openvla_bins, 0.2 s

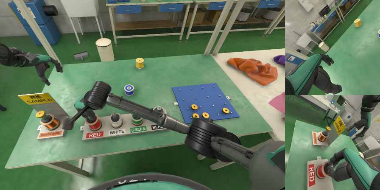R -221 92 526, -1 63 77, -85 -41 33, 11, tips 15 34 125, 24 60 126, 6 60 125, -10 43 56, -22 42 51. L -419 -90 585, 0 62 78, -16 77 -61, 74, tips 15 -2 125, 23 -91 125, 7 -91 125, -10 -40 66, -22 -39 59. Base. Head -8 49. Camera 569, 1 -63 -78

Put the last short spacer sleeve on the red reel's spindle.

128 128 128 128 128 128 35 127 127 128 128 131 128 128 130 128 128 128 128 128 128 128 128 128 128 128 128 128 196 128 128 128 128 128 128 128 128 128 128 128 128 128 128 128 128 128 128 128 128
